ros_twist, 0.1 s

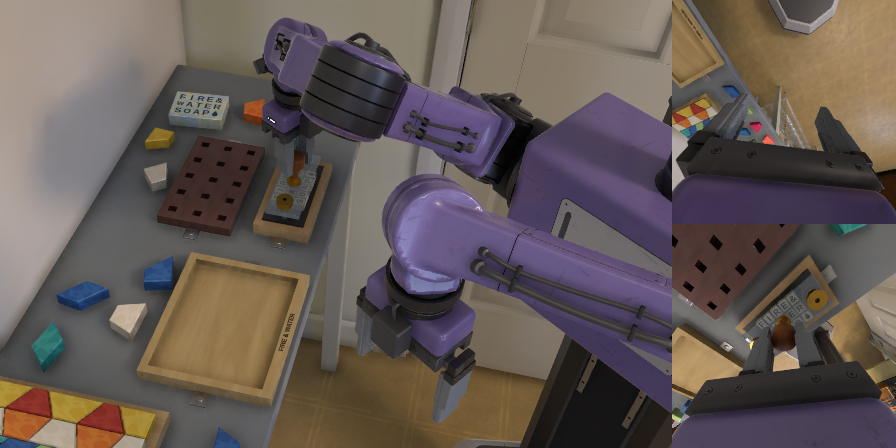R 154 -541 94, -1 0 -100, -100 -7 1, 32. L 418 -68 279, 0 0 -100, 0 100 0, 94. Camera 821 213 973, -50 -49 -71, -73 68 5

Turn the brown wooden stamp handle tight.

right_twist: {linear: {x: 0.000, y: 0.000, z: 0.000}, angular: {x: 0.00, y: 0.00, z: 0.00}}
right_gripper: {position: 0.045}
left_twist: {linear: {x: 0.000, y: 0.000, z: 0.000}, angular: {x: 0.00, y: 0.00, z: 0.00}}
left_gripper: {position: 0.094}
